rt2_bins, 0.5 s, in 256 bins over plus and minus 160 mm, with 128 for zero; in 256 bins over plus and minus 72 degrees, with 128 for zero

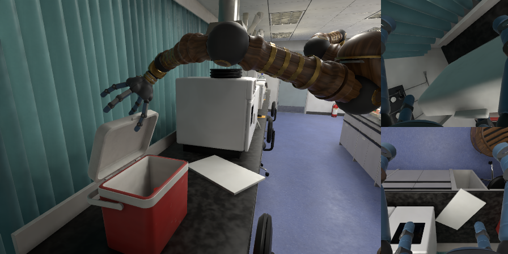R 573 -365 630, 0 0 -100, 0 100 0, 195, tips 0 -110 179, 109 0 179, 0 109 179, -109 0 179. L 666 883 558, 21 66 -72, 80 -54 -26, 195, tips 0 110 179, 110 0 179, 0 -110 179, -106 1 181. Camera -305 993 737, 88 -40 -26, -42 -91 0

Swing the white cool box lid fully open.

0 128 128 128 128 128 128 0 128 128 128 128 128 128 128 128 128 128 128 128 182 179 125 125 131 128 0 128 128 128 128 128 128 128 128 128 126 127 128
